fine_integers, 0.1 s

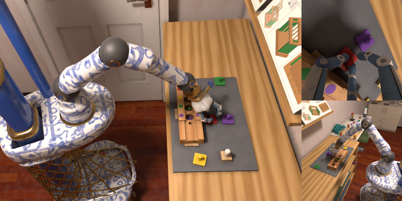R 623 -209 45, 45 -20 -87, 5 -97 25, 20, tips 0 -16 147, 20 11 146, -13 8 147. Base. Camera 203 -817 1093, 14 59 -79, 95 -31 -6
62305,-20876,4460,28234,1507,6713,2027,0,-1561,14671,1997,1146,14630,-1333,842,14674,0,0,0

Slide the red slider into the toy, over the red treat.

62298,-20923,4998,28234,1507,6713,552,0,-1121,14497,2002,1159,14625,-844,162,14379,2,-1,-1
